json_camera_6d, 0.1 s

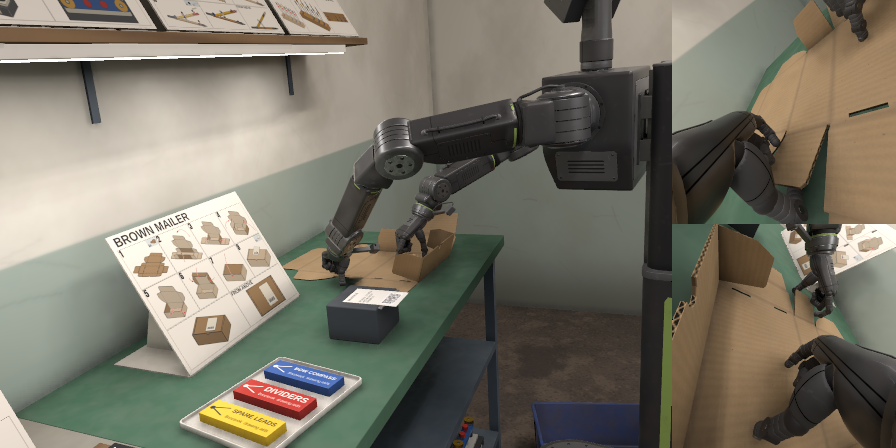R 207 93 1659, 9 97 24, -90 18 -39, 48, tips 13 -2 104, 13 81 105, 5 37 63, -8 34 56, -18 33 50. L 10 144 1558, -4 92 39, 15 39 -91, 32, tips 13 -9 91, 13 -70 92, 5 -37 63, -8 -34 56, -17 -33 50. Base. Camera 517, -9 -97 -24
{"right": {"position": [0.207, 0.093, 1.659], "rotation": [0.424, 0.180, -0.887, -0.901, 0.183, -0.394], "gripper": 0.048, "thumb": [0.013, -0.002, 0.104], "index": [0.013, 0.081, 0.105], "middle": [0.005, 0.037, 0.063], "ring": [-0.008, 0.034, 0.056], "little": [-0.018, 0.033, 0.050]}, "left": {"position": [0.010, 0.144, 1.558], "rotation": [0.988, -0.023, 0.153, 0.149, 0.388, -0.910], "gripper": 0.032, "thumb": [0.013, -0.009, 0.091], "index": [0.013, -0.070, 0.092], "middle": [0.005, -0.037, 0.063], "ring": [-0.008, -0.034, 0.056], "little": [-0.017, -0.033, 0.050]}, "base": [0.000, 0.000, 0.000]}

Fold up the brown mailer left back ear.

{"right": {"position": [0.210, 0.109, 1.662], "rotation": [0.429, 0.176, -0.886, -0.898, 0.188, -0.398], "gripper": 0.033, "thumb": [0.013, 0.009, 0.104], "index": [0.015, 0.072, 0.106], "middle": [0.005, 0.037, 0.062], "ring": [-0.009, 0.034, 0.056], "little": [-0.018, 0.033, 0.050]}, "left": {"position": [0.018, 0.120, 1.573], "rotation": [0.988, -0.033, 0.151, 0.152, 0.394, -0.906], "gripper": 0.032, "thumb": [0.013, -0.009, 0.091], "index": [0.013, -0.070, 0.092], "middle": [0.005, -0.036, 0.062], "ring": [-0.008, -0.034, 0.056], "little": [-0.017, -0.033, 0.051]}, "base": [0.000, 0.000, 0.000]}
